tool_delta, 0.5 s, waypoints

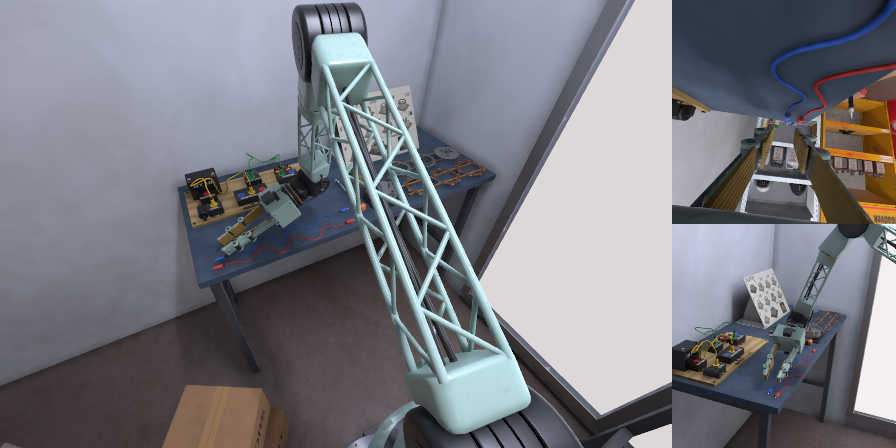R -343 687 650, -79 39 -47, 51 0 -86, 39. Base. Camera 744, 0 68 73, 100 0 0

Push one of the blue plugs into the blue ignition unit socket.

R524503531500500500483 B500500500
